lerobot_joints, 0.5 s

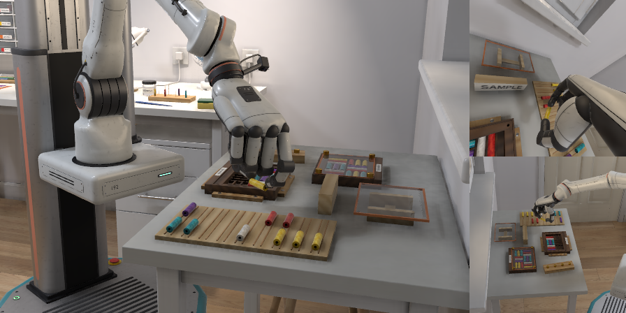R joints 8 14 104 -13 29 0, 695 -73 56, 0 -1 -100, 98 -19 0, 21, tips 24 37 155, 24 94 157, 9 64 89, -14 61 80, -31 59 73. Torso joints 313. Base. Camera 1339 -787 377, -68 68 -27, 71 71 1
{"j1.pos": 7.6, "j2.pos": 13.9, "j3.pos": 104.4, "j4.pos": -12.8, "j5.pos": 28.6, "j6.pos": 0.0, "grip.pos": 15, "thumb_x.pos": 23.9, "thumb_y.pos": 37.1, "thumb_z.pos": 154.9, "index_x.pos": 24.3, "index_y.pos": 94.4, "index_z.pos": 156.8, "middle_x.pos": 9.3, "middle_y.pos": 64.1, "middle_z.pos": 89.3, "ring_x.pos": -14.2, "ring_y.pos": 60.9, "ring_z.pos": 79.8, "little_x.pos": -31.1, "little_y.pos": 59.0, "little_z.pos": 72.5, "t1.pos": 313.1, "forward.pos": 0.0, "left.pos": 0.0, "turn_left.pos": 0.0}

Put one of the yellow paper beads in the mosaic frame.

{"j1.pos": 9.2, "j2.pos": 8.9, "j3.pos": 110.8, "j4.pos": 19.0, "j5.pos": 32.4, "j6.pos": -49.2, "grip.pos": 4, "thumb_x.pos": 24.0, "thumb_y.pos": 42.7, "thumb_z.pos": 153.2, "index_x.pos": 25.2, "index_y.pos": 88.4, "index_z.pos": 154.8, "middle_x.pos": 9.3, "middle_y.pos": 63.8, "middle_z.pos": 89.8, "ring_x.pos": -14.4, "ring_y.pos": 60.8, "ring_z.pos": 79.4, "little_x.pos": -30.5, "little_y.pos": 58.9, "little_z.pos": 72.5, "t1.pos": 313.1, "forward.pos": 0.0, "left.pos": 0.0, "turn_left.pos": 0.0}
